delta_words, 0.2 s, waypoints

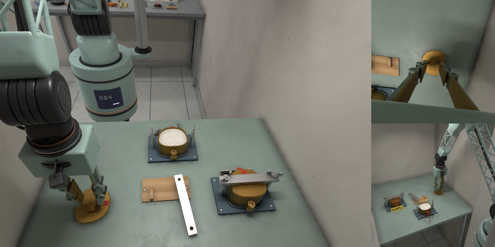R -233 565 280, 0 100 0, -100 0 -10, 44. Base. Camera 625, 4 69 72, 100 -6 0

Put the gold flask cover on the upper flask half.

R down 22 tipaway 0 close 40 B500500500
